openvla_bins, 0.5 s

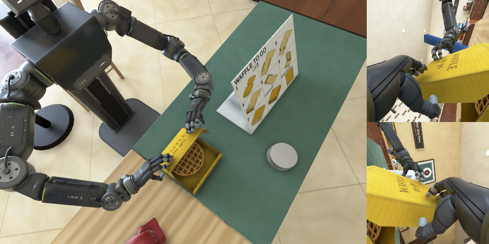R -59 161 685, 91 4 41, 21 -90 -37, 60, tips 12 9 91, 17 75 106, 3 89 105, -10 83 102, -19 66 89. L 48 25 736, 15 99 5, 62 -14 77, 67, tips 13 -10 91, 17 -88 105, 4 -90 106, -11 -90 102, -24 -88 86. Base. Camera 826, -8 -41 -91

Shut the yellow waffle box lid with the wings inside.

146 128 138 139 113 141 191 128 128 128 128 128 128 128 128 128 128 128 128 126 133 128 129 150 130 144 111 128 210 128 128 128 128 128 128 128 128 128 128 128 128 128 128 128 128 128 128
